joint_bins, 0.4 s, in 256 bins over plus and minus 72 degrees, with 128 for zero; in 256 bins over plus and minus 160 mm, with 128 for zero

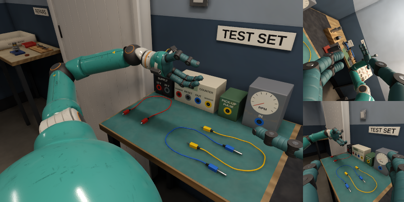R joints 43 67 40 137 117 -57 85, 385 -173 284, 40 91 -7, 92 -40 3, 126, tips 0 -75 146, 12 74 147, -12 74 147. L joints 48 97 5 127 -18 30 -77, 437 117 273, 25 -97 -7, -39 -16 91, 49, tips 0 39 146, 12 -27 147, -12 -27 147. Torso joints 340. Base. Camera 16 -255 514, 50 70 -51, 80 -60 -5

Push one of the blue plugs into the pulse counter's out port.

128 128 128 128 128 128 128 255 128 128 128 128 128 128 128 128 128 145 117 83 142 131 72 140 53 128 120 126 128 133 126 128 133 126 128 128 128 128
